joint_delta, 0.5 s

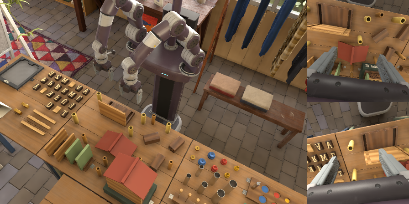R joints 13 9 22 126 0 24 -13, 328 -252 270, 0 0 -100, 0 100 0, 94. L joints -27 25 6 100 -2 48 28, 426 6 337, 3 2 -100, 1 100 2, 94. Torso joints 827. Base. Camera 1093 451 1352, -55 -25 -80, -49 87 6

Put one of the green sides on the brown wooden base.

R501500500500501500498500 L445624506390402475623500 B500500500
